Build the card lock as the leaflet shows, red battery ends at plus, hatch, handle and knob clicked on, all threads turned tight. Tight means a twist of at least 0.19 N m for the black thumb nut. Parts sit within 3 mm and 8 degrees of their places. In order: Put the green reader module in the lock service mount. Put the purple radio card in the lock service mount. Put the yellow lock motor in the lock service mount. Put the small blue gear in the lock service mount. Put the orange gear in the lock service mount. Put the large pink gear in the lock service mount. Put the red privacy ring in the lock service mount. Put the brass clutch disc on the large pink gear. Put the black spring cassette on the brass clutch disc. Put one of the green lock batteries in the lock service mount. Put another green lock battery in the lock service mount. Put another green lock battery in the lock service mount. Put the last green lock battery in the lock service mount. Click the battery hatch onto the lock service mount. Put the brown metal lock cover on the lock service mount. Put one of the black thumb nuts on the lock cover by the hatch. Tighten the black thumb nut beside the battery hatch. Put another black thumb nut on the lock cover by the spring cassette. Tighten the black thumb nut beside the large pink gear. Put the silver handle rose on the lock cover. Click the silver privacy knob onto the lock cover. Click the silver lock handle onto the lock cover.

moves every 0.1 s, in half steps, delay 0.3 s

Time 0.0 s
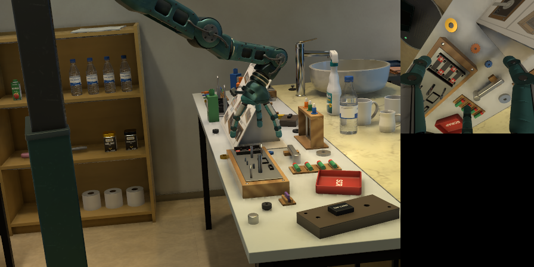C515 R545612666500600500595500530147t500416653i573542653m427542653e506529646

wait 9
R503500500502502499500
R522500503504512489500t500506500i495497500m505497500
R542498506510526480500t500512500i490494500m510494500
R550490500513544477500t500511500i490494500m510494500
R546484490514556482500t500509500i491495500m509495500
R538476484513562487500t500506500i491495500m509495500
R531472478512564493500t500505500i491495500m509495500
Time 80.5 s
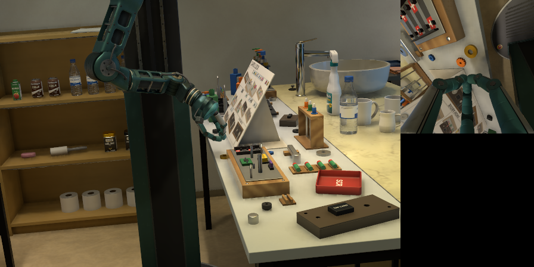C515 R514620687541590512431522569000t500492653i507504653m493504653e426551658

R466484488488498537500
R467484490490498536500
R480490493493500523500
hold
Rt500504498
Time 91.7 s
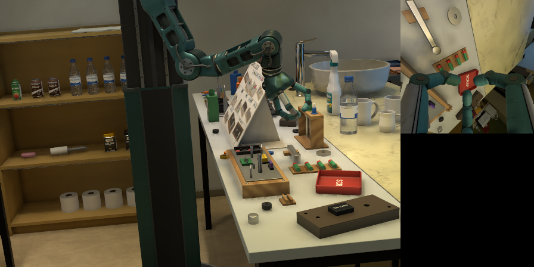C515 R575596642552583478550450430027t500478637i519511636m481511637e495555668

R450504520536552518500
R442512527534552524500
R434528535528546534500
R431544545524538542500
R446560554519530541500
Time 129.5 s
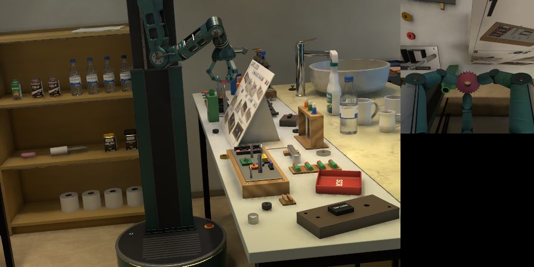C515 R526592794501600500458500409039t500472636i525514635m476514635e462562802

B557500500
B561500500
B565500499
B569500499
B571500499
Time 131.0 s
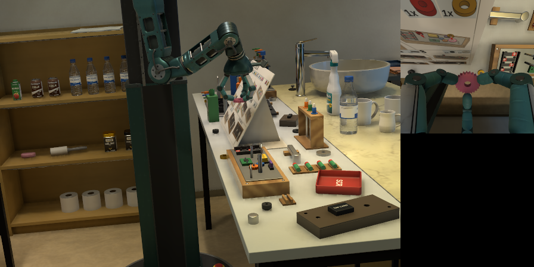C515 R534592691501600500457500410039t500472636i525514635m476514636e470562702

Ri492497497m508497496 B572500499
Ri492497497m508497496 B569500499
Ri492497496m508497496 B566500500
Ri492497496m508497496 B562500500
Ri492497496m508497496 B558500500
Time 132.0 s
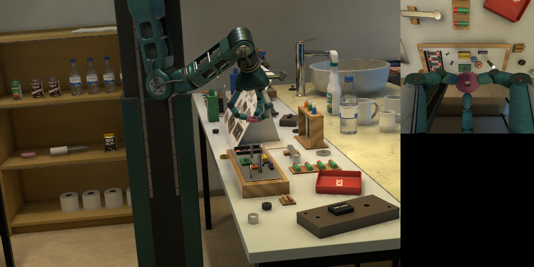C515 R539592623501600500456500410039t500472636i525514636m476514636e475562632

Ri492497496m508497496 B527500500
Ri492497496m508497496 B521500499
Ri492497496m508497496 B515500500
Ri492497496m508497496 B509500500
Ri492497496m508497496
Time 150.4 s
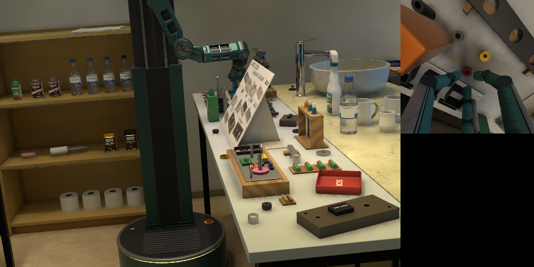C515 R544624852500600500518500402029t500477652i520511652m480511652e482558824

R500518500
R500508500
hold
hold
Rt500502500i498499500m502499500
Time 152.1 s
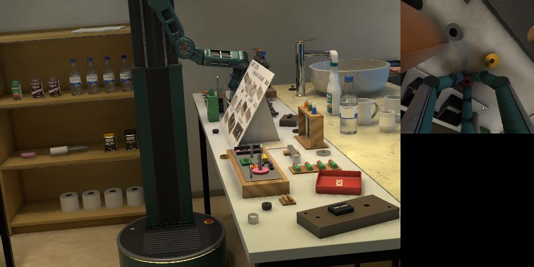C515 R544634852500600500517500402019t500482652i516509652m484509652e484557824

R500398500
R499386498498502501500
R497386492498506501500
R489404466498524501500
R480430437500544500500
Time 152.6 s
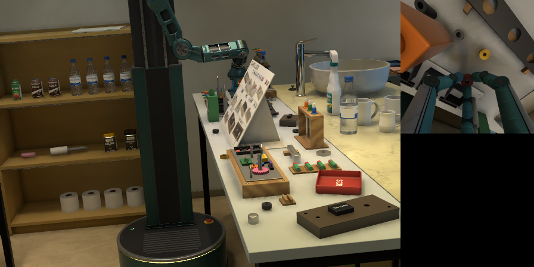C515 R544619852500600500517500402019t500482652i516509652m484509652e481558823

R470462415500558500500
R468486406500566500500
R467498402500568500500
R469500403498568501500
R470500405498568501500
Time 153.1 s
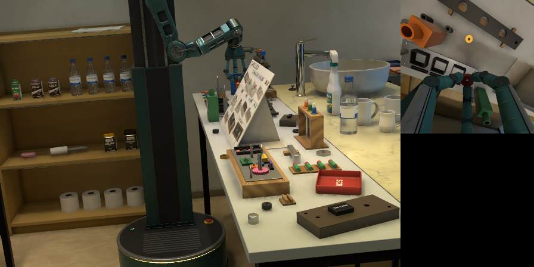C515 R540598841501600500491500400019t500482652i516509652m484509652e475560820

R469502403498568501500
R467502402499568498500
R469500403499568498500
R469500403498568501500
R469500403498566501500
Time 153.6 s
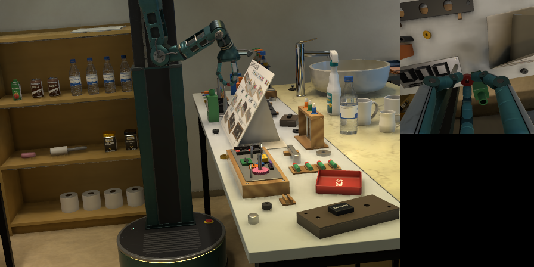C515 R531597816500600500436500423019t500482652i516509652m484509652e460563817

R469500403498566501500
R469500403497568500500
R470500402497568500500
R469500403498568501500
R469500407498564501500
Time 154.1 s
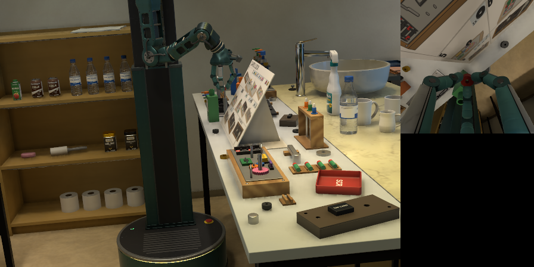C515 R523597792500600501404500473019t500482652i516509652m484509652e453563819

R474500417498556501500
R480500435498544501500
R488500454498532501500
R492500473498518501500
R496500485498510501500
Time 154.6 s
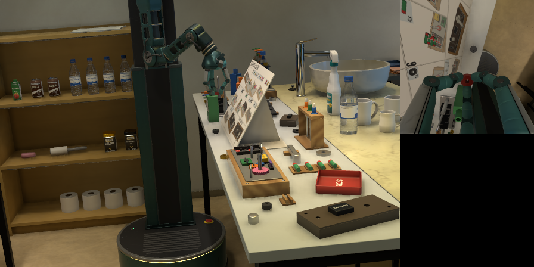C515 R514597768501600501405500530019t500482652i516509652m484509652e455563818

R497500492
R499500498497502500500
R500500500
Ri491495496m510494495
hold
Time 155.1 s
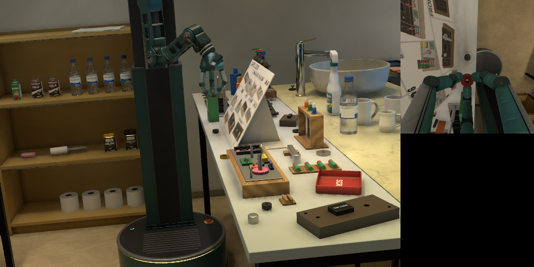C515 R512597761500600500411500546019t500482652i516509652m484509652e456563816

B505500500
B514500500
B525500500
B534500499
R501504492503500500500 B543500499
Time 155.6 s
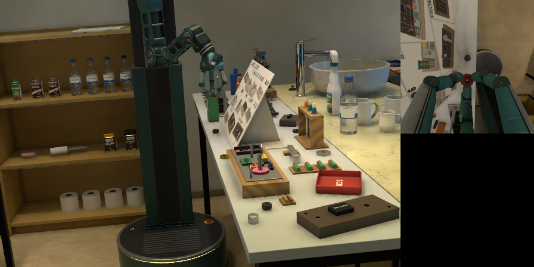C515 R512597761500600499411501546020t500482652i516509652m484509652e456563816

B552500499
B559500499
B565500498
B569500498
B572500498
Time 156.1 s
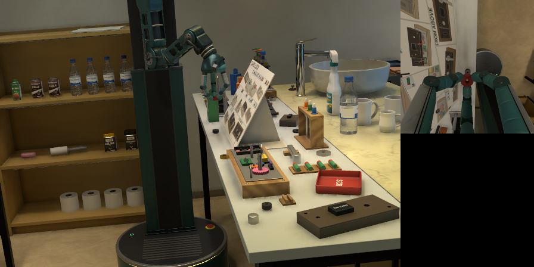C515 R514597742500600500411500546020t500482652i516509652m484509652e457563797

B573500498
B573500498
B571500498
B567500499
R498498501 B562500499
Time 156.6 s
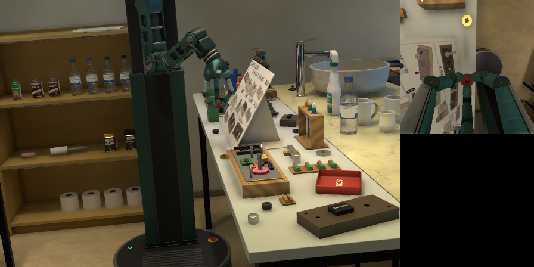C515 R516597707500600500411500546020t500482652i516509652m484509652e460563762

B556500499
R500498503 B550500499
B542500499
B532500499
B521500499
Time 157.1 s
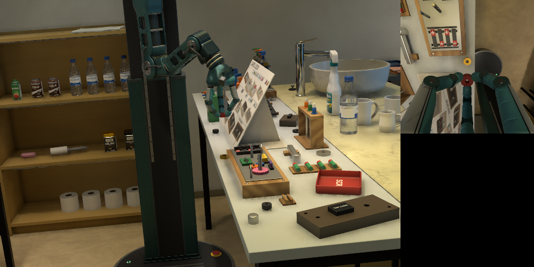C515 R517597672500600500412500547020t500482652i516509652m484509652e462563728

B511500500
hold
hold
hold
hold
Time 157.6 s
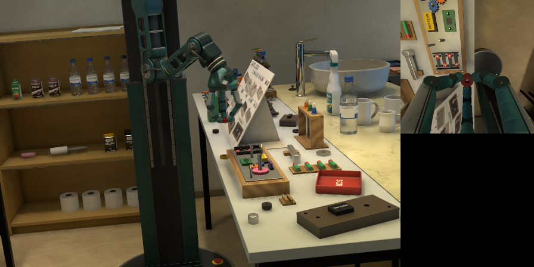C515 R518597657500600500412500547020t500482652i516509652m484509652e463563713

hold
R517510482
R533518467
R552524450
R567530439
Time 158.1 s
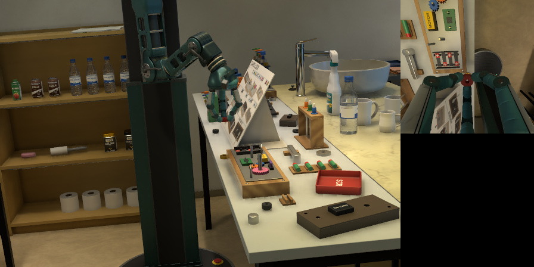C515 R518597658500600500412500547020t500482652i516509652m484509652e463563713

R570532434
R562532440
R542532460
R523532480
R508526494
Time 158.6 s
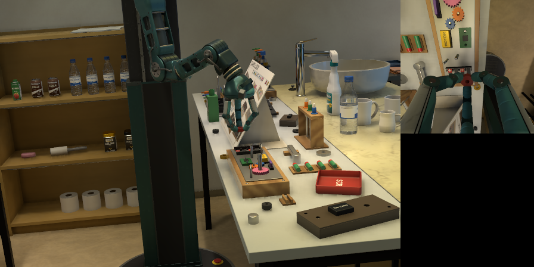C515 R531604645500600500412499547020t500482652i516509652m484509652e473561701

R502518499
hold
hold
hold
hold
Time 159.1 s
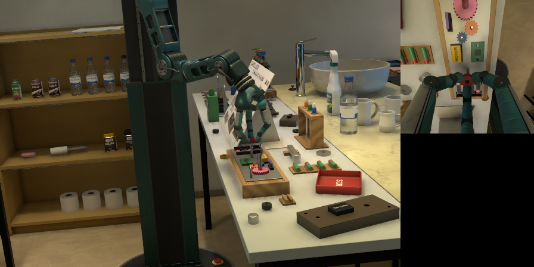C515 R537611639500600500412500547020t500482652i516509652m484509652e478559696

hold
hold
Ri490496496m510493495
Ri490496496m510493495
Ri490496496m510493495
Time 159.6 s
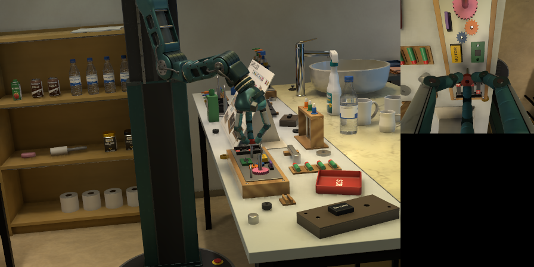C515 R537611639500600500412500547020t500482652i516509652m484509652e478559697

Ri490496495m510493495
Ri490496495m510493495
R499502498i490496495m510493495
R499506498i491496496m510493495
R498508497i491496496m510493495
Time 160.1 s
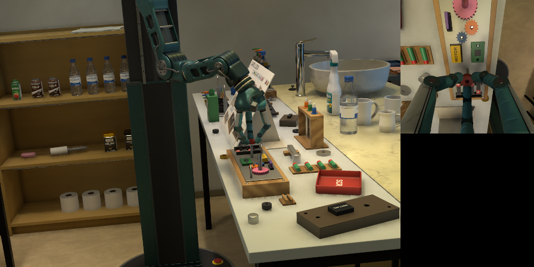C515 R537611639500600500412500547019t500482652i516509652m484509652e478559697

R499508498i491496496m510493495
R499508498i490496496m510493495
R500510500i490496496m510493495
R500510500i490496496m510493495
R500512500i490496495m510493495
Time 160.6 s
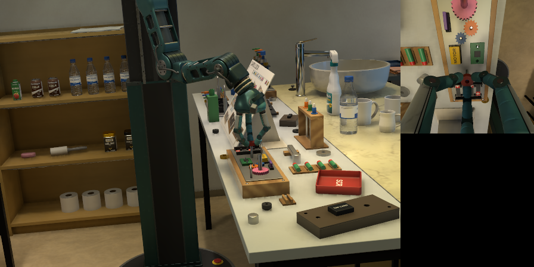C515 R537613639500600500412500547019t500482652i516509652m484509652e478559697

R500514500i490496495m510493495
R500512500i490496495m510493495
R500510500i490496496m510493495
R500512500i491496496m510493495
R500512500i490496496m510493495
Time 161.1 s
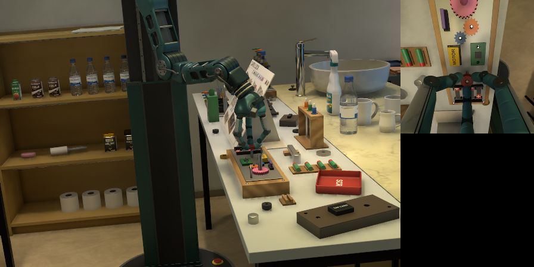C515 R537616639500600500412500547019t500482652i515509652m484509652e478559697

R500512500i490496496m510493495
R499510498i490496496m510493495
R499512498i490496495m510493495
R500512500i490496495m510493495
R500510500i490496495m510493495
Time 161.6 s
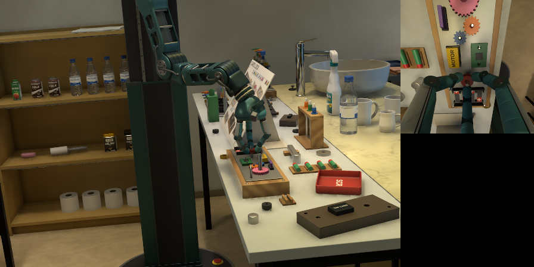C515 R537619639500600500412500547019t500482652i516509652m484509652e478559697

R500510500i490497496m510493495
R500512500i490497496m510493495
R500512500i490497496m510493495
R500510500i490496496m510493495
Ri490497496m510493495
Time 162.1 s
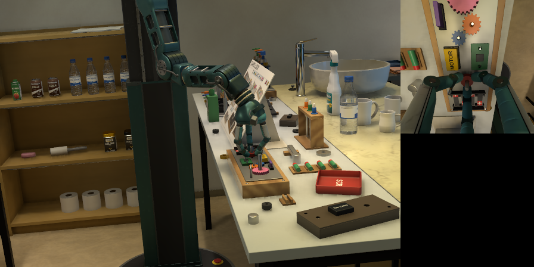C515 R537621639500600500412500547019t500482652i515509652m484509652e478559697

R500504500i490497495m510493495
Ri490497496m510493495
Ri490497496m510493495
R502500499i490497496m509493495
Ri490497496m509493495
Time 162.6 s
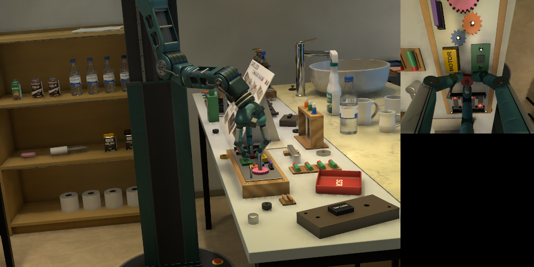C515 R537623639500600500412500547019t500482652i515509652m484509652e478559696

Ri490497496m510493495
Ri490497496m510493495
R500500500i490497496m510493495
Ri490497496m510493495
Ri490497496m510493495
Ri490497496m510493495
Ri491497496m510493495
Rt500503499i495498498m505497498
Rt500499500i500500501m500500501
Ri501501500m499501500
Rt500499500i501501500m499501500
Rt500498499i502501499m498501499
Rt500497500i503502500m497502500
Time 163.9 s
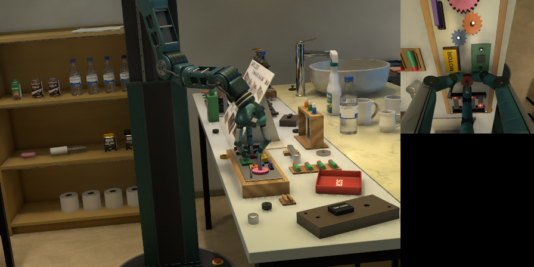C515 R537623639500600500412500547021t500481652i516509652m483510652e478559696

hold
Rt500499500m498501500
hold
hold
R500498500
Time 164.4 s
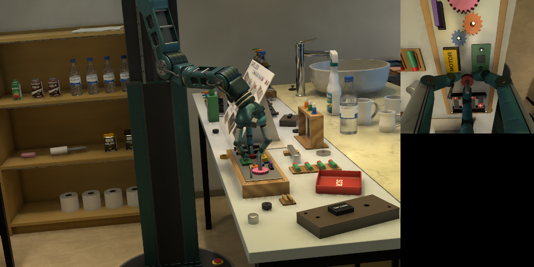C515 R537623639500600500412500547028t500478652i519511652m480512652e478559696

R500480500
R496462505503500500500t500499500i501501500
R487458535
R475468569500502500500t500498501
R470482589
R470490589
R478496570
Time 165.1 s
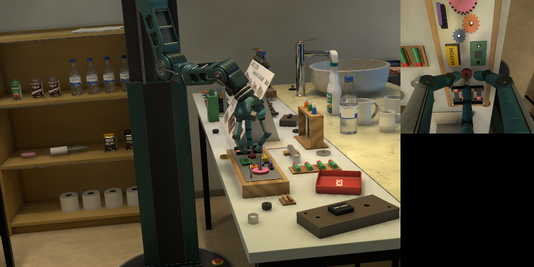C515 R536617641500600501412500547030t500477652i520512652m479512652e476559698

R485500549
R491502527
R495502516m499500501
hold
hold
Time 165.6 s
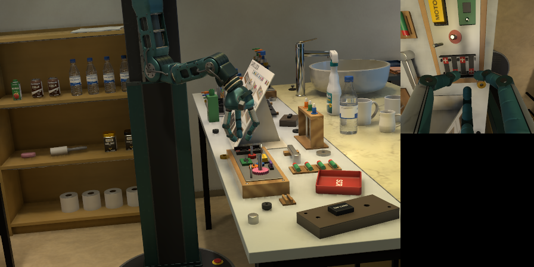C515 R530614660500600500412500548031t500475652i521512652m479512652e465563712

hold
R500500500i501501500
Rt500491503i508505503m493504502
Rt500472506i525514506m476514505
R500500500500498500500t500455503i540523503m460523503
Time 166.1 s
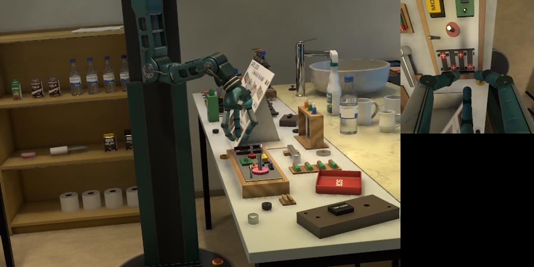C515 R529614662500600500412500548032t500475652i521512652m479512653e464563713

Rt500456497i542524497m457525497
Rt500467494i529517494
hold
hold
hold
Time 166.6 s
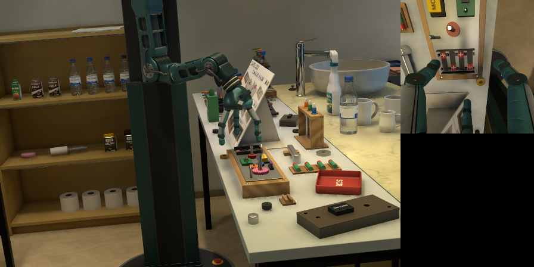C515 R529614662500600500412500547130t500427655i563537656m436537656e464563713

R493500513500488500500t500505500i498499500m501499499
R483504528500474500500t500516500i493496500m506497500
R468514544500462500500t500513500i490494500m510494500
R457526553500456500500t500509500i490494500m510494500
R452538552500460500500t500505500i490494500m509495500
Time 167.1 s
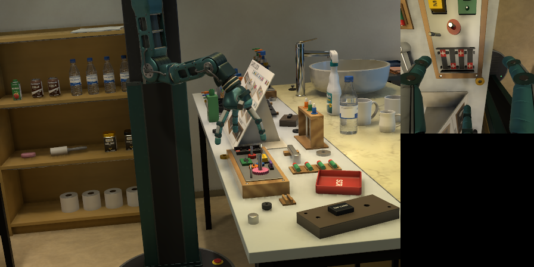C515 R528614664500600500409500542146t500419653i571541653m429541653e463563714

R457542546500470500500i490494500m509495500
R470542530500482500500t500504500i490494500m510494500
R484536515500490500500t500506500i490494500m509495500
R494526505t500507500i490494500m510495500
R498516501t500508500i490494500m510494500
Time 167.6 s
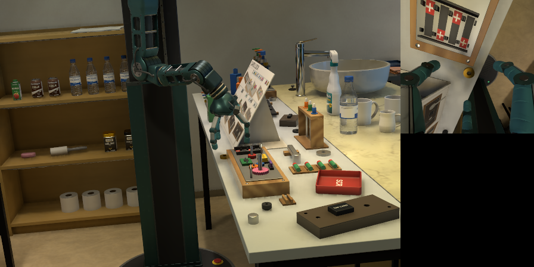C515 R518622676500600500401500512112t500433653i554531653m444532653e453562723

R500508500t500508500i490494497m510494500
Rt500508499i490494492m510494495
Rt500508500i490494488m510494490
Rt500509500i489494487m510494486
Rt500512494i490494491m510494488
